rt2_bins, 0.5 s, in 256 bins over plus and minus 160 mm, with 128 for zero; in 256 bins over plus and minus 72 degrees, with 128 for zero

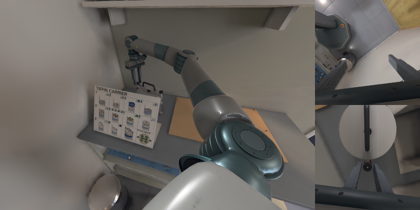R 716 -446 1068, 0 0 -100, -5 100 0, 36. L 199 554 1193, 0 0 -100, 0 100 0, 128. Base. Head -45 41. Camera 113 -58 1460, 53 -53 -66, -70 -71 0

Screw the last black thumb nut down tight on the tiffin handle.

0 128 128 128 128 128 128 192 128 128 128 128 128 128 0 128 128 128 128 128
